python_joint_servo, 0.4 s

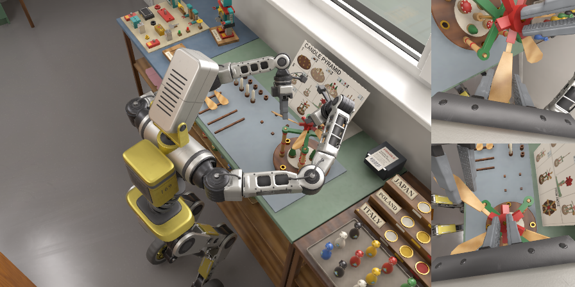R joints 93 45 -74 69 117 -91 -59, 536 -209 285, 2 58 -82, 100 -4 0, 13. L joints 96 -11 -70 34 113 -99 15, 475 -129 291, -35 -46 -82, -49 -66 57, 36. Torso joints 355. Base. Camera -423 -808 1508, 39 49 -78, 75 -66 -4
right.servo_j([1.626, 0.792, -1.285, 1.213, 2.036, -1.585, -1.024])
right.gripper.move(0.013)
left.servo_j([1.684, -0.194, -1.225, 0.590, 1.977, -1.725, 0.266])
left.gripper.move(0.036)
torso.move(0.355)
base.move(0.000, 0.000, 0.000)

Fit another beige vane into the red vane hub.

right.servo_j([1.623, 0.791, -1.288, 1.211, 2.034, -1.585, -1.026])
left.servo_j([1.618, -0.033, -1.224, 0.944, 1.927, -1.532, 0.431])
left.gripper.move(0.026)
